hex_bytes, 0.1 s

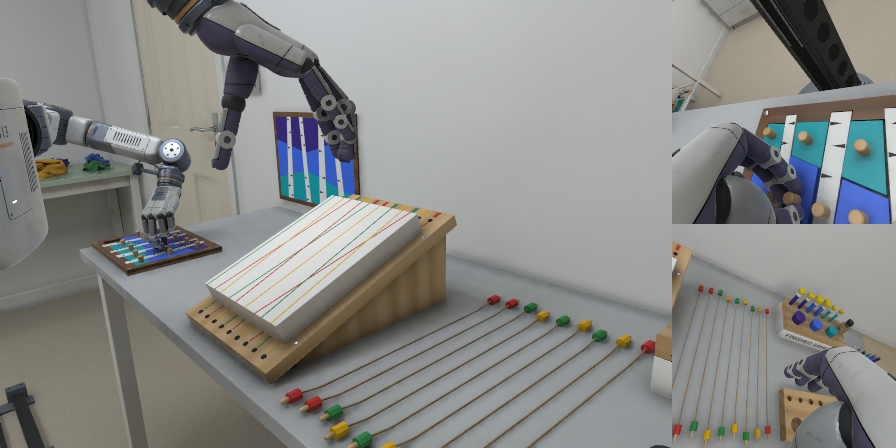R -56 66 511, 0 100 0, 97 0 24, 96, tips 15 -12 123, 21 106 124, 4 106 125, -13 107 122, -28 104 102. L -450 365 1229, 1 100 4, 22 -4 97, 6, tips 15 -34 124, 24 -55 125, 7 -55 126, -10 -41 64, -22 -40 58. Base. Camera 397, -1 27 96, 100 5 0

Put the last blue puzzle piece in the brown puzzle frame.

800800800800800800000800800800800800800800800800800800800800800800801801804800800800F91800800800800800800800800800800800800800800800800800800
